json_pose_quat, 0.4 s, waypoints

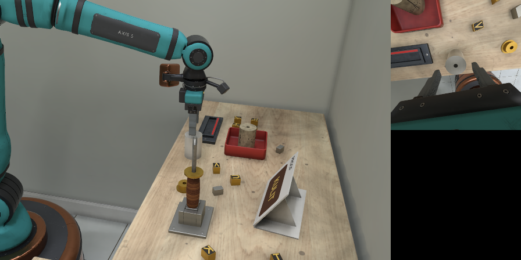R 684 -34 107, 0 0 -100, -25 -97 0, 72. Camera 510 -1026 614, 16 87 -46, 99 -16 3
{"arm": {"position": [0.684, -0.034, 0.107], "rotation": [0.000, 0.992, -0.128, 0.000], "gripper": 0.072}}

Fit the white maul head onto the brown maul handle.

{"arm": {"position": [0.684, -0.034, 0.059], "rotation": [0.002, 0.992, -0.125, -0.003]}}
